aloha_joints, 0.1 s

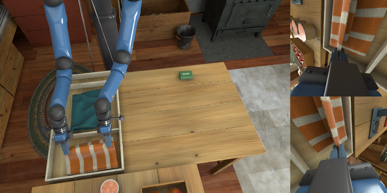R joints -1 37 62 2 -61 -93, 786 -204 103, 62 3 -79, 79 4 62, 8. L joints -21 41 55 -16 -62 -63, 765 14 102, 61 3 -79, -79 -4 -61, 9. Torso joints 667. Base. Camera 1114 176 1107, -53 5 -85, 10 100 0
[-0.363, 0.719, 0.959, -0.281, -1.078, -1.104, 0.10, -0.010, 0.649, 1.084, 0.027, -1.068, -1.616, 0.08, 0.667, 0.000, 0.000, 0.000]

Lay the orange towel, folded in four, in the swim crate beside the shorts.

[-0.364, 0.717, 0.954, -0.248, -1.132, -1.116, 0.05, -0.006, 0.652, 1.069, 0.031, -1.130, -1.618, 0.06, 0.667, 0.000, 0.000, 0.000]
